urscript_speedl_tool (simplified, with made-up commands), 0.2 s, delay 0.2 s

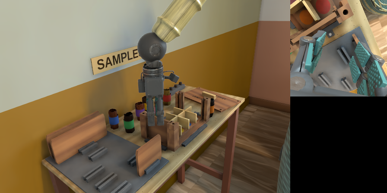R 11 363 666, -1 100 0, 4 0 -100, 56. Camera 507, -2 40 92, 100 6 0

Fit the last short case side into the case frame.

speedl(in_tool([-0.024, 0.058, -0.006, -0.01, 0.01, -0.68]), a=5)
rq_move(127)
